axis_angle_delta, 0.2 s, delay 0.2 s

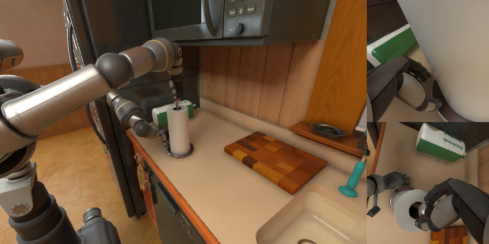R 667 -48 1192, -22 -42 -88, 49 73 -47, 39, tips 13 15 105, 18 65 106, 3 67 106, -11 61 102, -23 63 92. L 642 9 940, 37 -13 -92, -72 -67 -19, 46, tips 13 -10 104, 18 -68 106, 3 -69 105, -10 -69 102, -23 -71 91. Camera 294 -716 1440, 47 77 -43, 84 -54 -6

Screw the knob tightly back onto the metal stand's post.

right position: -0.1 -0.2 0.0; rotation: 0.00 0.00 1.00 47.7; gripper: 4.6; thumb: 0.0 -0.5 0.0; index: 0.0 0.3 0.0; middle: 0.0 0.2 0.0; ring: 0.0 0.8 0.0; little: 0.0 0.7 0.0
left position: 0.0 0.1 -0.3; rotation: 1.00 0.04 0.02 0.3; gripper: 4.8; thumb: -0.3 0.3 0.0; middle: 0.0 0.0 0.0; ring: 0.0 0.0 0.0; little: 0.0 0.0 0.0
